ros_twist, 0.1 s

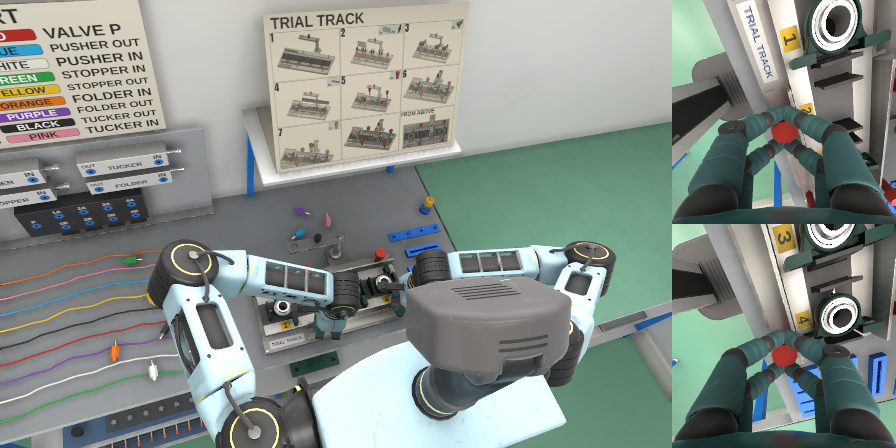R 311 -189 65, 6 0 -100, 96 -27 6, 0, tips 19 -4 130, 19 5 130, -19 5 130, -19 -5 129. L 311 12 64, 7 0 -100, 96 -29 7, 0, tips 19 4 129, 19 -5 130, -19 -4 129, -19 5 130. Base. Camera -2 256 1107, 46 -29 -84, -30 -94 15

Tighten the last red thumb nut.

right_twist: {linear: {x: 0.000, y: 0.000, z: 0.000}, angular: {x: 0.17, y: -0.03, z: -2.13}}
right_gripper: {position: 0.000}
right_thumb: {thumb_x: 0.000, thumb_y: 0.000, thumb_z: 0.000}
right_index: {index_x: 0.000, index_y: 0.000, index_z: 0.000}
right_middle: {middle_x: 0.000, middle_y: 0.000, middle_z: 0.000}
right_ring: {ring_x: 0.000, ring_y: 0.000, ring_z: 0.000}
left_twist: {linear: {x: 0.000, y: 0.000, z: 0.000}, angular: {x: 0.12, y: 0.03, z: -2.13}}
left_gripper: {position: 0.000}
left_thumb: {thumb_x: 0.000, thumb_y: 0.000, thumb_z: 0.000}
left_index: {index_x: 0.000, index_y: 0.000, index_z: 0.000}
left_middle: {middle_x: 0.000, middle_y: 0.000, middle_z: 0.000}
left_ring: {ring_x: 0.000, ring_y: 0.000, ring_z: 0.000}
cmd_vel: {linear: {x: 0.000, y: 0.000}, angular: {z: 0.00}}
